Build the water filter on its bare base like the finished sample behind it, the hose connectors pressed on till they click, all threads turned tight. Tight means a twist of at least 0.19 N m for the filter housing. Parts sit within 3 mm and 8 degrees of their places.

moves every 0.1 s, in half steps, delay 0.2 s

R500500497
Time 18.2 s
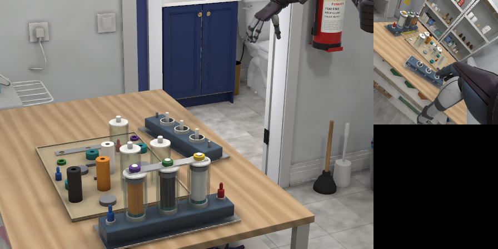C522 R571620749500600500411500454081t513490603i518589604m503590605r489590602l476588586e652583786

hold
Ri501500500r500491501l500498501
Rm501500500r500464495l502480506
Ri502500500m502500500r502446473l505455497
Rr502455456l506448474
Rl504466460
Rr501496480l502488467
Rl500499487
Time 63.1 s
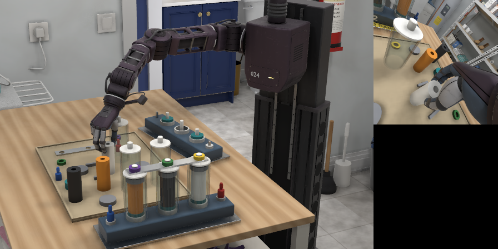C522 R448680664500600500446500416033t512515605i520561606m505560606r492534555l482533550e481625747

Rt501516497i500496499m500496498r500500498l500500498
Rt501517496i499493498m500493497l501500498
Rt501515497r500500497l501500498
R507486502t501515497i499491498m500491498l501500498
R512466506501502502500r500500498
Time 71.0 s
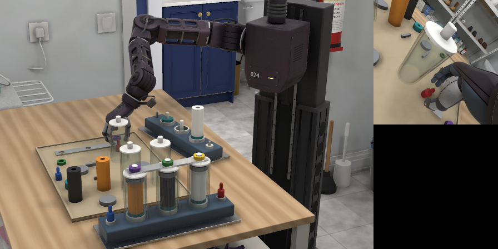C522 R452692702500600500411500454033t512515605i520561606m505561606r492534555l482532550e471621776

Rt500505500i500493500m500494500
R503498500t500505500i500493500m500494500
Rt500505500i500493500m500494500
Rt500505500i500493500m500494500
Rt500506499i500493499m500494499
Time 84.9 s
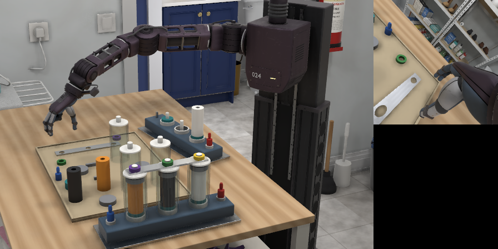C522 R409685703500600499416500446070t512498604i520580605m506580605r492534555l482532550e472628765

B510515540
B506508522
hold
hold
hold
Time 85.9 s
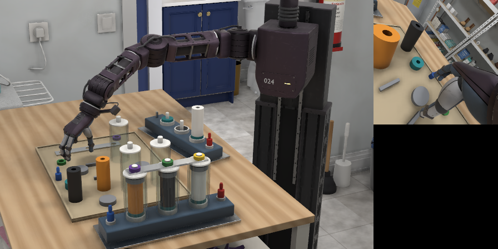C522 R428685664500600500426500433070t512498604i520580605m506580605r492534555l482532550e479628737

R504512502500512500500
R504520502500512500500
R503522500500510500500
R503514500
hold
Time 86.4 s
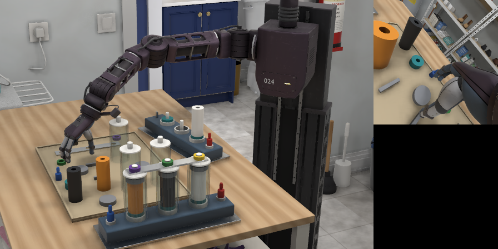C522 R428688664500600500422500437070t512498604i520580605m506580605r492534555l482532550e480629736

R504498502
hold
hold
R501514502t501506500i500494500m500495500
R501528502
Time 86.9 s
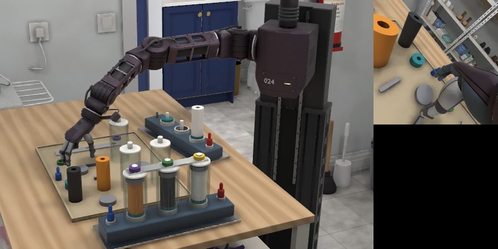C522 R428690664500600500421500439070t512498604i520580605m506580605r492534555l482532550e480629735

R503534500i500494500m500495500
R503530500498502501500t500505500i500494500m500495500
R504522502t500506500i500494500m500495500
R504516502i500494500m500495500
Rt500505500i500495500m500495500
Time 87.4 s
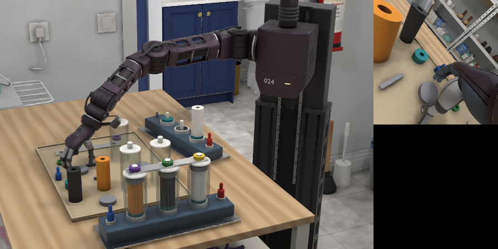C522 R427695664500600500421500439057t513504604i520573605m506575605r492534555l482532550e481633734

R503502500t500505500i500495500m500495500
Rt500505500i500495500m500495500
Rt500499500i501500500m500495500
Ri500501500m500495500
Rt500501500i500499500m500499500
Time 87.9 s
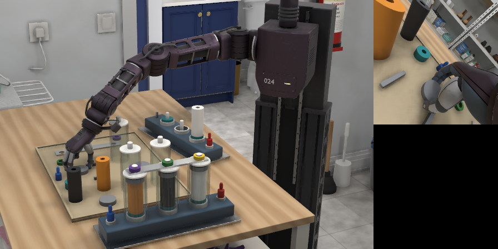C522 R428698664500600500420500439043t513511604i520566605m506567605r492534555l482532550e481634734

Rt500509499i499496499m500498499l500500499
Rt501516498i499493499m500496498r500500497l501500498
Rt501517498i499493499m500494498
Rm500493498l501501498
Ri500492499m499492499r500500498l501500498
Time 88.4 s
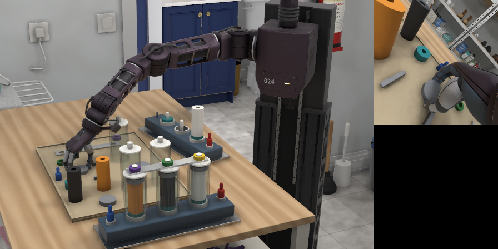C522 R427698664500600500420500439041t513512604i520565605m506565605r492534554l482532549e481634734

Rr500500498
Rr500500498l500500498
R502498503
Rt501516498i499492499m500492498r500500498l500500498
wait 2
R511476504500494500500r500501498l500501499
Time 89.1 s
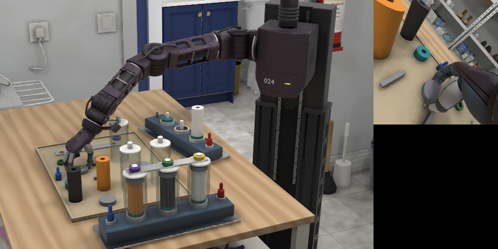C522 R427698665500600500420500439040t513512604i520564605m505565605r492534550l482533546e481634734

R520450510500486503500
R536422518498476504500
R549404526497466502500e474438579
R559392529497460502500t500516497r500501499l500501499
R563392531497458502500
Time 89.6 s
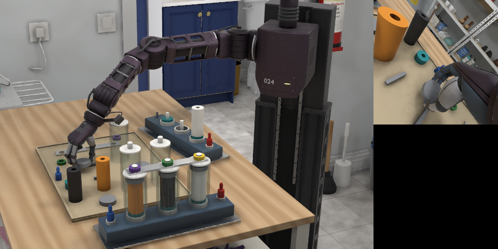C522 R430690666498600499426498433040t513512605i520564605m505565605r492535548l482534544e478629741

R567396530495454504500
R572400534494450502500
R581416539494442502500
R589440543493436500500
R595464547491430502500
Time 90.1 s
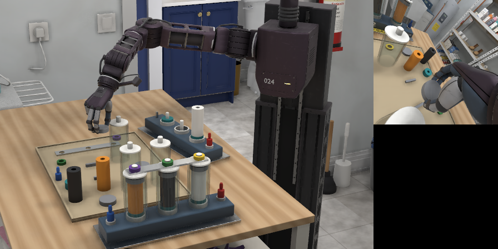C522 R445665673496600494454493411040t512512604i520564605m505565605r492536547l482535543e474619761

R595482547490430500500
R596494546492430499500
R596496546492430496500
R596496546492430496500
R593496545492430496500
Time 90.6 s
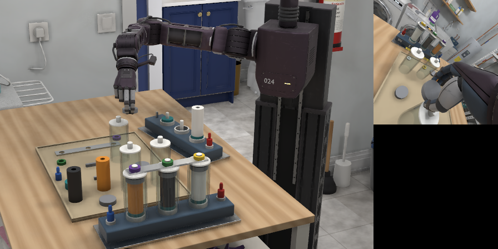C522 R466657683500599486507486401040t512512604i520564605m505565605r492536547l482535543e474622777

R593498545491430494500
R595498544492430493500
R594496542494430492500
R594496542494430492500e500496490
R593496541496430491500e498492487
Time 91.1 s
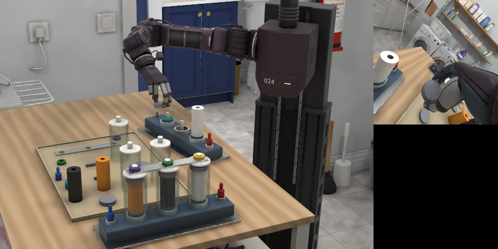C522 R489656694512598482559479422040t512512604i520564605m505565605r492536547l482535543e475626784

R586500538496436491500e497492482
R570510530498448491500
R551520522500462493500
R528516511499480496500
Rt502516497r499501500
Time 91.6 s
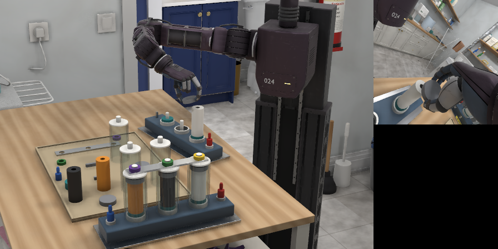C522 R510656704525596489589472463040t512512604i520564605m505565605r492536547l482535543e474625780

hold
R502500499
hold
R502502499
R503506498
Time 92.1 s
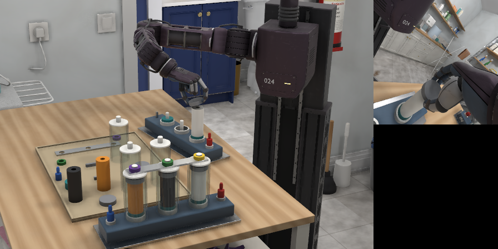C522 R513659706528595491591470471040t513512604i520564605m505565605r491536547l482535543e474625779

R503510498501500502500
R505510496
R508508497
R510504497
R512502496501500502500
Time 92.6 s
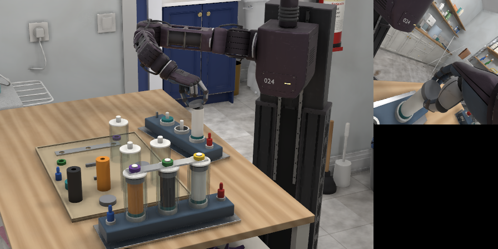C522 R513660705528596491591471471040t513512604i520564605m505565605r491536547l482535543e474625778

R510502497503500508500
R510502497504500515500
R509504498506500521500
R509506498507500527500
R508508497509500528500
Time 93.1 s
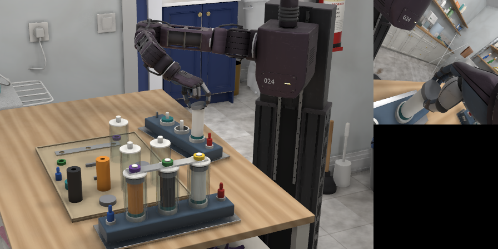C522 R515661705523597493592475470040t513512604i520564605m505565605r491536547l482535543e474625777

R506508498509500526500
R502506499507500520500
R500504500505500514500
hold
R503500500500500503500
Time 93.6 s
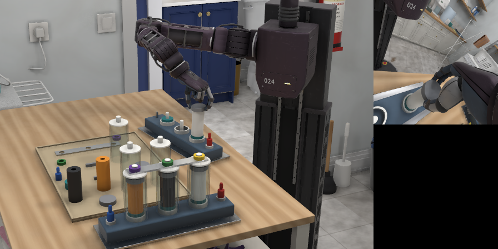C522 R515663704503600499595497470040t513512604i520564605m505565605r491536547l482535543e474622772

Rt500515498i498492499m501493498
hold
hold
hold
hold
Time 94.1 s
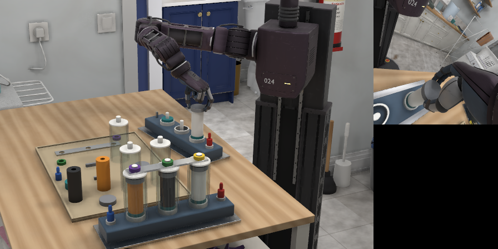C522 R515664705500600500595500470040t512512604i519564605m506565605r491536547l482535543e474621772

R502502499
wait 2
R503500500t501515498i500493499m500494499
R503498500t500507500i500497500m500497500
Rt500499500i500501500m500501500
R500494497t500497500i499503500m500502500
R492478496501506502500t500496500i499505500m500504500
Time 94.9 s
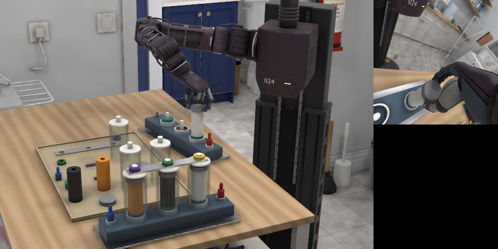C522 R515664705500600500595500470040t512511604i520564605m506565605r491536547l482535543e474621772

R478460491501516502500t500491500i500511500m500511500r500500501l500499502
R447462482500534500500t500493500i501509500m500509500r500498505l500499503
R417478475500552500500r500499503
R396496468500564500500t501499500m499502500r500498505l501499504e503504530
R389506465500568500500r500499504e502504523
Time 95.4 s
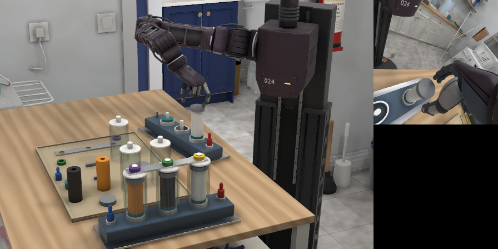C522 R510658703500600500592500460058t512503605i519575605m506574605r491536549l482534545e474620773

R389512465498570501500l501499503e502504516
R389514465500570503500
R389512465500570503500r500500501l500500501
R391512464500568503500r500500501l500500501
R390512462500570503500
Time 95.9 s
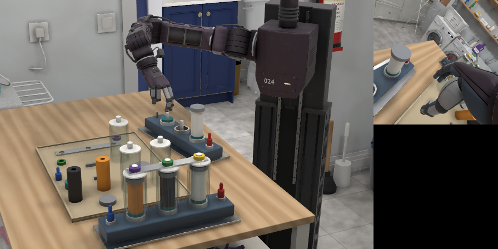C522 R484659695500600500556500417061t513502605i520576605m505576605r491534554l482533549e474621778

R388514463500570503500
R389514465498570501500
R389514465498568501500
R389514465500570503500e499486446
R391514464501570502500e503482433
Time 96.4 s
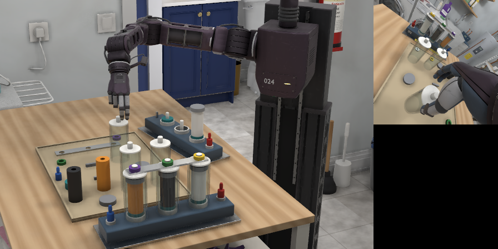C522 R457662687500600500502500400061t513502605i520576605m505576605r491534555l482532550e474621773

R393512463500568503500
R399514465500564503500
R417518472500552503500
R441518481500538503500
R470512490500522503500
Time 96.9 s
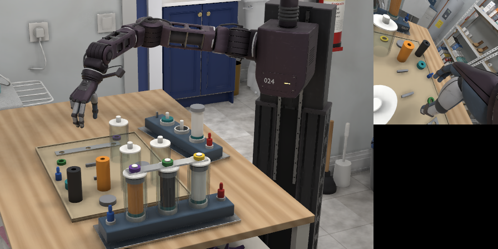C522 R430665678501600500448501414061t513502605i520576605m505576605r491534555l482532550e475618756

R489504496
hold
hold
hold
B500500505
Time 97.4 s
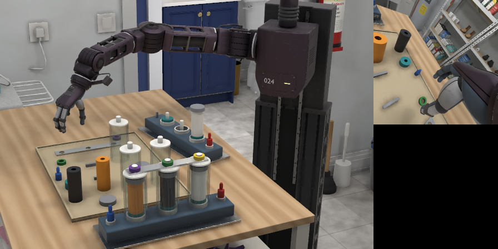C522 R421668676500600500434500425061t513502605i520576605m505576605r491534555l482532550e476620748

B499500518
B498499537
B497499552
B497499560
B497499557
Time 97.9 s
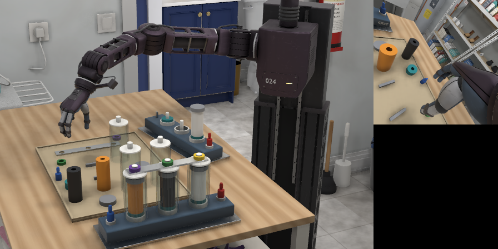C522 R428668664500600500439500420061t513502605i520576605m505576605r491534555l482532550e477620742

B497499548
B498499531
hold
hold
hold
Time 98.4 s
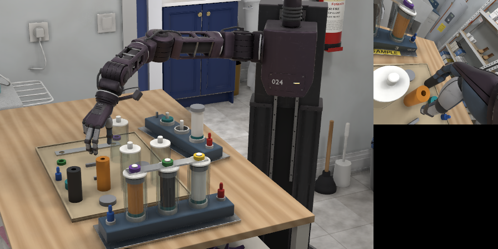C522 R448668639500600500453500412061t513502605i520576605m505576605r491534555l482532550e484620723

hold
hold
R504502499500506500500
R506508498500510500500
R506514498500512500500
R507518500500510500500
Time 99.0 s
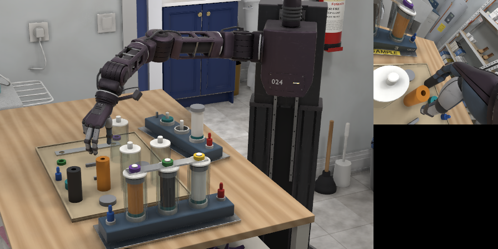C522 R447668640500600500452500412061t513502605i520576605m505576605r491534555l482532550e484620722

R506514501
hold
hold
hold
hold
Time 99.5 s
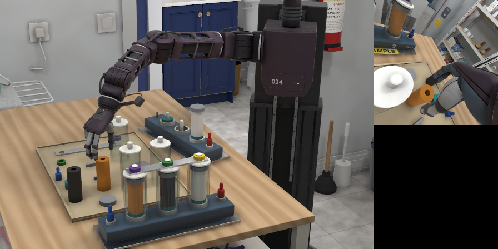C522 R448672639500600500446500416061t513502605i520576605m505576605r491534555l482532550e484620722

hold
R501496502
hold
R504496502
R504496502
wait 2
R501514502t500505500i500495500m500495500
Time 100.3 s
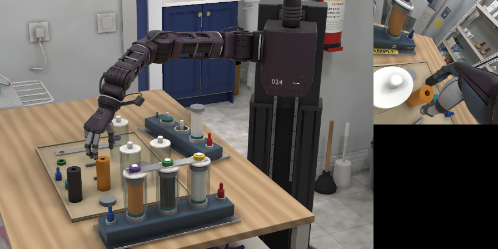C522 R448671639500600500446500416061t513502605i520576605m505576605r491534555l482532550e484620722

R501528502
R501536502i500495500m500495500
R502532503t500504500i500495500m500495500
R504522502t500504500i500495500m500495500
R502516503t500504500i500495500m500495500
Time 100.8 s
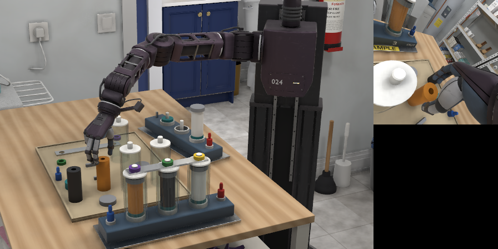C522 R448677639500600500446500416052t513507605i520571605m505571605r491534555l482532550e484622721

Rt500504500i500495500m500495500
R503502500t500504500i500495500m500495500
Rt500504500i500495500m500495500
Rt500504500i500495500m500495500
R502498503t500504500i500495500m500495500
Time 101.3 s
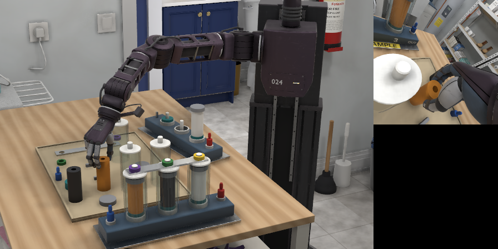C522 R448680639500600500446500416038t513513605i520563605m505563605r491534555l482532550e484624721

Rt500505500i500495500m500494500
Rt500501500i500499500m500499500
Rt500508498i499498499m500497498r500500499l500500499
Rt501514497i499495498m500495497r500500497l501500498
Rt501517496i499493498m500493497
Rt501515497l501501498
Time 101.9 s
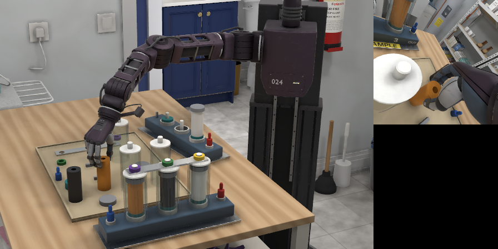C522 R448680639500600500447500416032t513514605i520559605m505559606r491534555l482532550e484624721

Ri499492499m500492498r500500498l501500498
Rr500500498
R504486502r500500498l500500498
R504464502
R504436502i499492498m500493498r500500498l500500498
R504410502
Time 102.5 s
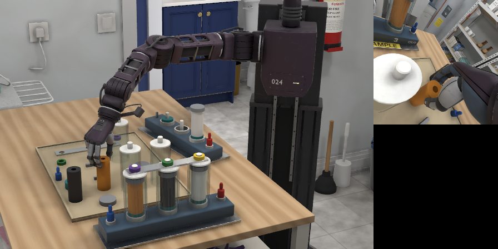C522 R448679639500600500446500416030t513516604i520559605m505559605r492534551l483533546e484624721

R511394504501498502500e504454509
R522386509500492500500t500515497r500501498l500501499e502450516
R534386515500486500500e499450523
R544392519500482500500e497456530
R561408525500474500500e493464538
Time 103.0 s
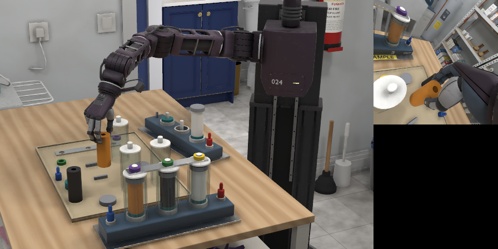C522 R449659640500600500448500415030t513516604i520559605m505559605r492534549l482533544e484615723

R583432531500464500500
R599458539500458500500
R608476542500452500500
R612490544502450499500
R614498543502450499500
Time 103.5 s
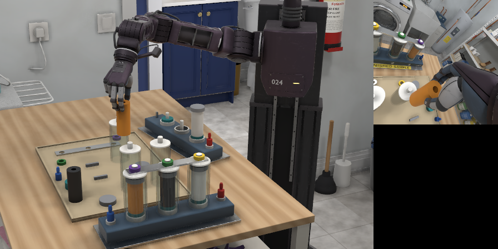C522 R465639646500600500470500405030t512516604i520559605m505559605r492535548l482534544e482608733

R614508543500450497500e487510537
R608524542500452497500
R605538541500454497500
R604550540502456499500
R600554538502456499500
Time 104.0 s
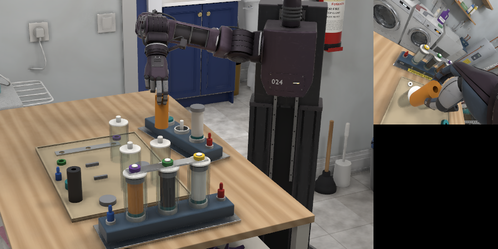C522 R491640656500600500510500401030t512516604i520559605m505559605r492535548l482534544e478610743

R596556536502458499500
R581550529500464497500
R562542523500472497500
R539530516500484497500
R519516508502492499500t502515497r500501499l500501499
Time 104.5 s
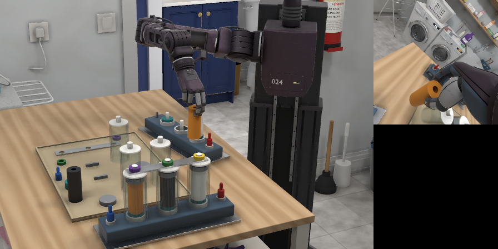C522 R513652664500600500543500410030t512516604i520559605m505559605r492535548l482534544e477615745

hold
hold
hold
hold
hold
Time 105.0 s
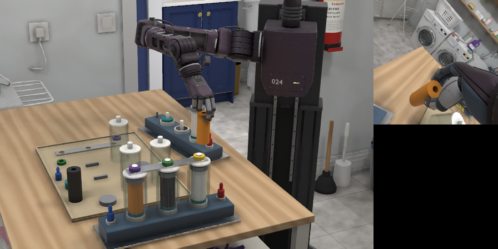C522 R518656666501600501550500414030t513516604i520559605m505559605r492535547l482535543e476616745

R503500498
hold
R502500499
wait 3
B500500496
B499499483
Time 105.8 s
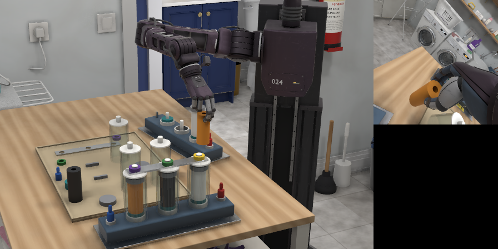C522 R518656666501600501550500414030t513516604i520559605m505558605r492535547l482535543e476616745

B497497466
B495495450
B494495439
R502498503 B494495433
B494495433
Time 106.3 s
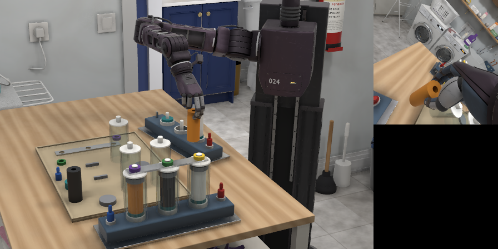C522 R509656674501600501542501409030t513516604i520559605m505558605r492535547l482535543e474616756

B495495441
B495496452
B497497468
B499499485
B500499489
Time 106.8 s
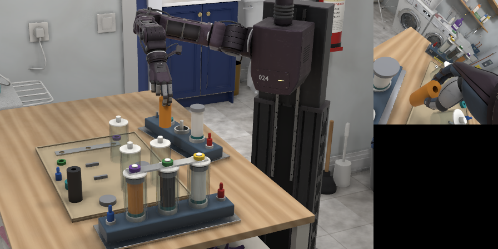C522 R488656699501600500521500402030t513516604i520559605m505558605r492535547l482535543e473616787

B499498477
B497495459
B496494444
B496493435
B496493433
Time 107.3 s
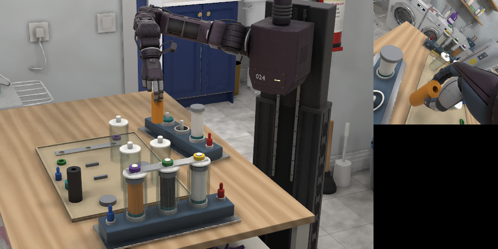C522 R482656709501600501513501401030t513516604i520559605m505558605r492535547l482535543e474616799

B496493436
B497494444
B498496459
B499498475
hold
